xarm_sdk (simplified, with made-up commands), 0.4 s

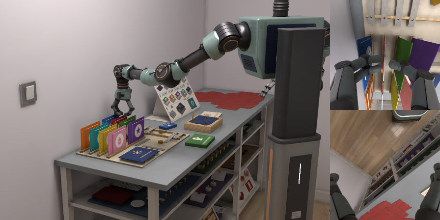R 532 -321 165, 0 0 -100, 0 100 0, 126, tips 0 -102 126, 12 102 129, -12 102 129. L 532 593 129, 2 1 -100, -71 -70 -3, 14, tips 0 16 130, 12 -15 130, -12 -15 130. Base. Camera -1563 1029 741, 92 -29 -26, -30 -95 0
right.set_servo_cartesian([531.8, -320.8, 165.1, -180.0, -0.1, -180.0])
right.set_gripper_position(850)
right.move_thumb(0.0, -102.0, 125.5)
right.move_index(11.5, 101.7, 129.0)
right.move_middle(-11.5, 101.7, 129.0)
left.set_servo_cartesian([531.6, 593.2, 129.1, -178.5, -0.3, -45.6])
left.set_gripper_position(93)
left.move_thumb(0.0, 16.0, 129.6)
left.move_index(11.5, -14.8, 130.4)
left.move_middle(-11.5, -14.8, 130.4)
base.move(0.0, 0.0, 0.0)

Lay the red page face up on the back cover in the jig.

right.set_servo_cartesian([531.4, -320.8, 165.4, -179.9, -0.1, -180.0])
right.move_thumb(0.0, -102.3, 125.0)
right.move_index(11.5, 101.9, 128.2)
right.move_middle(-11.5, 101.9, 128.2)
left.set_servo_cartesian([535.5, 596.2, 108.2, -178.2, -0.2, -45.7])
left.set_gripper_position(91)
left.move_thumb(0.0, 16.0, 129.7)
left.move_index(11.5, -14.9, 130.4)
left.move_middle(-11.5, -14.9, 130.4)
base.move(0.0, 0.1, 0.0)
